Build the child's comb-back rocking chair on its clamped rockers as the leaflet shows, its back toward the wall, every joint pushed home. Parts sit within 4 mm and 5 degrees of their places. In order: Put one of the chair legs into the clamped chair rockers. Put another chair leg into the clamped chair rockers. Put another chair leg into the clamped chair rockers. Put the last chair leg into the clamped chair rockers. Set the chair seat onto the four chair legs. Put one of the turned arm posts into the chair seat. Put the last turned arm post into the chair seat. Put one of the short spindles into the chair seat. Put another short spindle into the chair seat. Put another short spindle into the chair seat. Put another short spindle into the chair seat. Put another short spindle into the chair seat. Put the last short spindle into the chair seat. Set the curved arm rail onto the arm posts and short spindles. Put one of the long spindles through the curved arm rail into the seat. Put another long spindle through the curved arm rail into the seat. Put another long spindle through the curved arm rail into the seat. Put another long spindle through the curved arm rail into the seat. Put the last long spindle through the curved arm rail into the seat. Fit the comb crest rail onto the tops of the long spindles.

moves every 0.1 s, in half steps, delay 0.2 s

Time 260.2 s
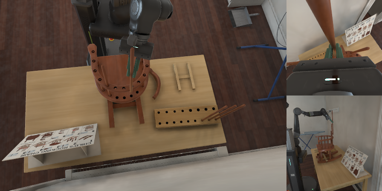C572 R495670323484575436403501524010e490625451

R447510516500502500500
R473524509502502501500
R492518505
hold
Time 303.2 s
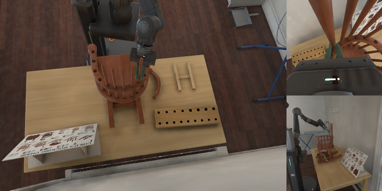C572 R510714335489575435401500517010e494626450

R501520503
R501518503
R499510502
hold
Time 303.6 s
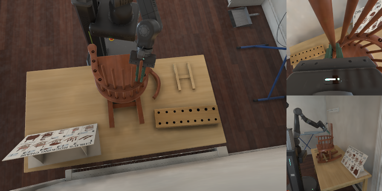C572 R510718335489575435401500517010e494626448

hold
hold
hold
R499504502502500501512
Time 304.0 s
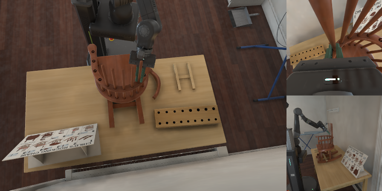C572 R510718335489575434401500517010e494626448

hold
hold
hold
R499504502
hold
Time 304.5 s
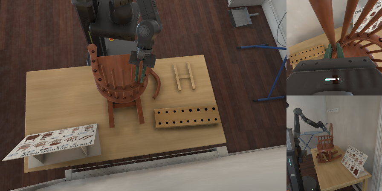C572 R510719335489575435401500517022e495627448

hold
hold
R501498503
R500498504
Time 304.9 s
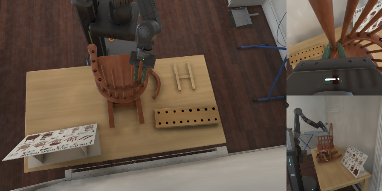C572 R510719335489575435401499517022e495627448

R502498518
R504498534
R507498543
R507498543
R500496539
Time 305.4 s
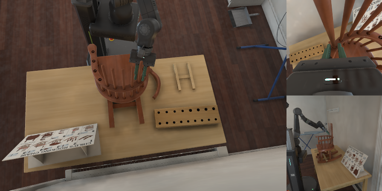C572 R510719340489575435401499517022e493625452

R494494534
R490498533
R488504532
R492506521
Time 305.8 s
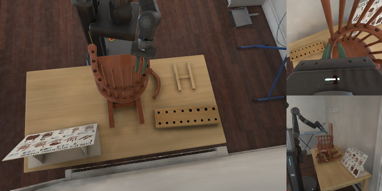C572 R510718348489575435401499517022e491624458

R497502507
hold
hold
R501496503
